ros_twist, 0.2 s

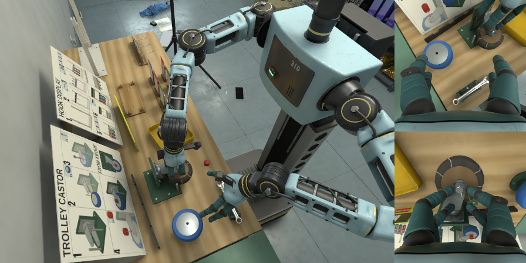R 521 45 906, 9 -1 -100, 6 100 0, 22, tips 19 -19 131, 19 19 131, -19 19 131, -19 -18 131. L 449 206 964, 54 -35 -77, -55 -83 0, 112, tips 19 66 132, 19 -66 131, -19 -66 131, -19 66 131. Base. Camera 596 440 1672, -23 -54 -81, -93 38 1

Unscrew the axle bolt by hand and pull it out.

right_twist: {linear: {x: -0.014, y: -0.034, z: 0.002}, angular: {x: 0.00, y: 0.02, z: -2.08}}
right_gripper: {position: 0.022}
right_thumb: {thumb_x: 0.000, thumb_y: 0.000, thumb_z: 0.000}
right_index: {index_x: 0.000, index_y: 0.000, index_z: 0.000}
right_middle: {middle_x: 0.000, middle_y: 0.000, middle_z: 0.000}
right_ring: {ring_x: 0.000, ring_y: 0.000, ring_z: 0.000}
left_twist: {linear: {x: 0.000, y: 0.000, z: 0.000}, angular: {x: 0.00, y: 0.00, z: 0.00}}
left_gripper: {position: 0.111}
left_thumb: {thumb_x: 0.000, thumb_y: 0.000, thumb_z: 0.000}
left_index: {index_x: 0.000, index_y: 0.000, index_z: 0.000}
left_middle: {middle_x: 0.000, middle_y: 0.000, middle_z: 0.000}
left_ring: {ring_x: 0.000, ring_y: 0.000, ring_z: 0.000}
cmd_vel: {linear: {x: 0.000, y: 0.000}, angular: {z: 0.00}}
